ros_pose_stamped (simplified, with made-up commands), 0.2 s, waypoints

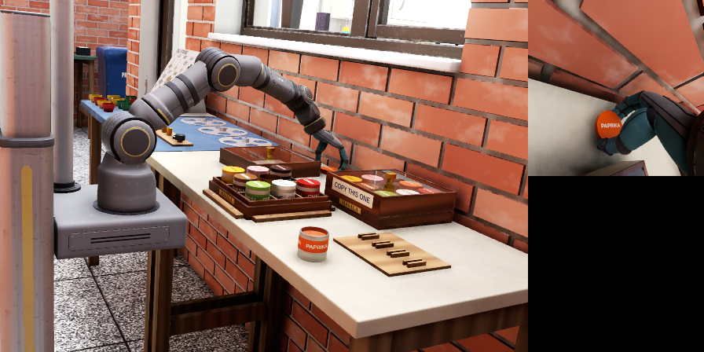R 651 61 817, 0 0 -100, 81 -58 0, 44, tips 13 11 104, 18 68 105, 4 67 105. Base. Camera -254 -1232 1175, 46 85 -25, 89 -45 9
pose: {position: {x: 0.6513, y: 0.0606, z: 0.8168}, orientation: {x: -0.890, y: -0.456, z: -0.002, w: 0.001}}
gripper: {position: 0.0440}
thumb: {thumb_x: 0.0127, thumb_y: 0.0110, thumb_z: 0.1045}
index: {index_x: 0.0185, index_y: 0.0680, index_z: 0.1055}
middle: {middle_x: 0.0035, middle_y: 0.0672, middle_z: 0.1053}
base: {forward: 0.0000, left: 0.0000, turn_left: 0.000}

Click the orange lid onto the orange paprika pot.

pose: {position: {x: 0.6513, y: 0.0606, z: 0.8368}, orientation: {x: -0.891, y: -0.454, z: -0.001, w: 0.000}}
gripper: {position: 0.0301}
thumb: {thumb_x: 0.0147, thumb_y: 0.0395, thumb_z: 0.0975}
index: {index_x: 0.0170, index_y: 0.0492, index_z: 0.1015}
middle: {middle_x: 0.0038, middle_y: 0.0552, middle_z: 0.1024}
base: {forward: -0.0004, left: -0.0001, turn_left: 0.000}
